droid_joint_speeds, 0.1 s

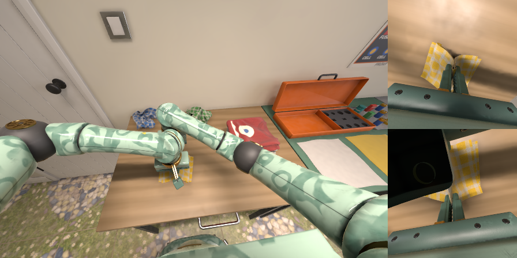R joints 59 -3 -58 72 95 -134 -71, 475 30 848, -9 0 -100, 2 100 0, 4. L joints 86 19 -104 112 95 -95 125, 385 32 851, 11 0 -99, 2 100 0, 6. Torso joints 314. Base. Head -8 48. Camera 153 -11 1349, 66 -9 -74, -14 -99 0

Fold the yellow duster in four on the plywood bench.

[0.26, 0.10, -0.09, 0.16, 0.60, -0.30, 0.70, 1.00, 0.27, 0.06, 0.08, 0.20, 0.29, -0.12, -0.17, 0.95, 0.000, 0.000, 0.000, 0.00, 0.00, 0.00]
